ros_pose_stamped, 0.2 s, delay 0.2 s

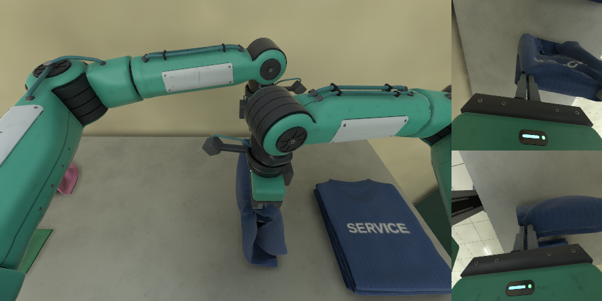R 352 -67 1102, 1 1 -100, 100 -2 0, 5. L 541 -79 1101, -1 0 -100, -100 3 1, 4. Base. Head 0 46. Camera 137 -1 1474, 69 0 -72, 0 -100 0
right_pose: {position: {x: 0.3518, y: -0.0672, z: 1.1018}, orientation: {x: -0.714, y: -0.700, z: -0.005, w: 0.001}}
right_gripper: {position: 0.0049}
left_pose: {position: {x: 0.5409, y: -0.0793, z: 1.1010}, orientation: {x: 0.698, y: -0.716, z: -0.005, w: 0.005}}
left_gripper: {position: 0.0041}
base: {forward: 0.0000, left: 0.0000, turn_left: 0.000}
head: {pan: -0.002, tilt: 0.799}

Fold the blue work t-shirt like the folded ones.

right_pose: {position: {x: 0.3517, y: -0.0826, z: 1.1195}, orientation: {x: -0.714, y: -0.700, z: -0.003, w: 0.001}}
right_gripper: {position: 0.0027}
left_pose: {position: {x: 0.5414, y: -0.0944, z: 1.1191}, orientation: {x: 0.698, y: -0.716, z: -0.004, w: 0.005}}
left_gripper: {position: 0.0015}
base: {forward: 0.0000, left: -0.0001, turn_left: 0.000}
